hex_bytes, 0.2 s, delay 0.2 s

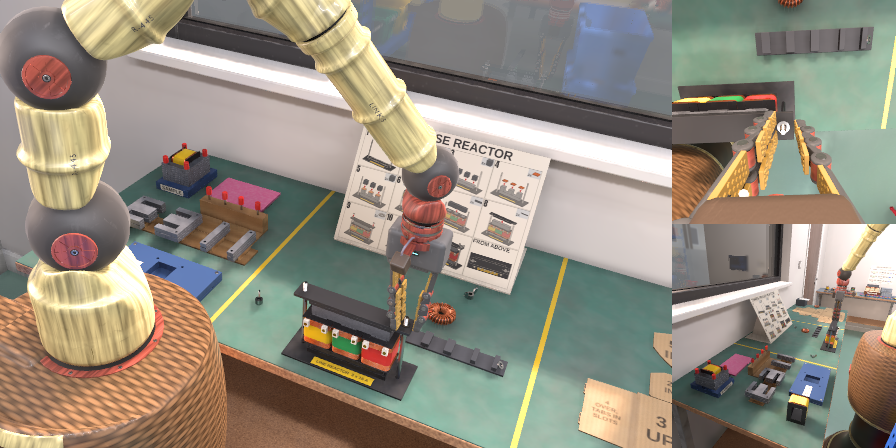R 162 724 809, 0 100 0, 91 0 -42, 26. Base. Camera 878, 3 56 83, 100 -6 0

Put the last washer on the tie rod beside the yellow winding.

86E8B07228037FC54ACB9800800800
